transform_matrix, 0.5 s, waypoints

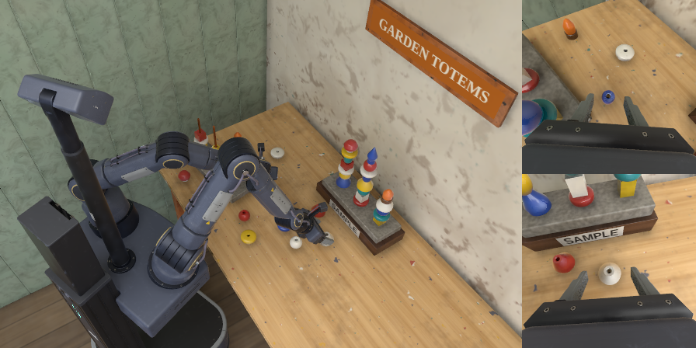R 478 -440 64, 57 -27 -78, -43 -90 0, 78. L 555 -121 68, 53 34 -78, 54 -84 0, 55. Base. Camera -353 -837 1428, 50 40 -76, 62 -78 0
right matrix: 0.698 -0.433 0.570 0.478 -0.337 -0.901 -0.272 -0.440 0.631 -0.002 -0.775 0.064; gripper: 0.078
left matrix: 0.658 0.535 0.530 0.555 0.415 -0.845 0.339 -0.121 0.629 -0.003 -0.778 0.068; gripper: 0.055
base: 0.000 0.000 0.000

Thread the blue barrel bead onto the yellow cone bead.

right matrix: 0.696 -0.441 0.566 0.476 -0.344 -0.898 -0.276 -0.440 0.630 -0.002 -0.777 0.060
left matrix: 0.656 0.537 0.530 0.566 0.418 -0.844 0.337 -0.111 0.628 0.001 -0.778 0.029
